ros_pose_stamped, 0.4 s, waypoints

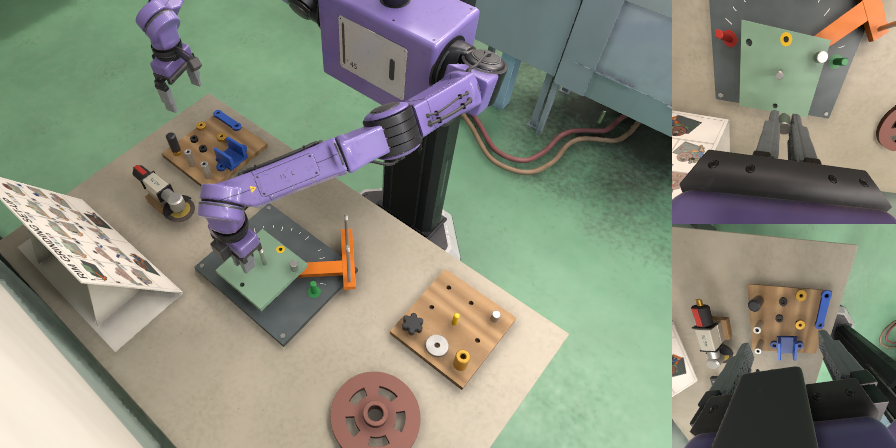R 432 -360 1021, 0 0 -100, -97 -26 0, 94. L 656 97 982, -2 0 -100, 0 100 0, 17. Base. Camera 939 661 1965, -40 -40 -82, -67 74 -4
right_pose: {position: {x: 0.4323, y: -0.3604, z: 1.0211}, orientation: {x: -0.793, y: 0.609, z: 0.000, w: 0.001}}
right_gripper: {position: 0.0940}
left_pose: {position: {x: 0.6560, y: 0.0966, z: 0.9820}, orientation: {x: 0.002, y: -1.000, z: 0.001, w: 0.009}}
left_gripper: {position: 0.0167}
base: {forward: 0.0000, left: 0.0000, turn_left: 0.000}

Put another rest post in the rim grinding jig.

right_pose: {position: {x: 0.4318, y: -0.3600, z: 1.0214}, orientation: {x: -0.793, y: 0.609, z: 0.000, w: 0.001}}
left_pose: {position: {x: 0.6701, y: 0.0802, z: 0.9346}, orientation: {x: 0.003, y: -1.000, z: 0.001, w: 0.001}}
left_gripper: {position: 0.0000}
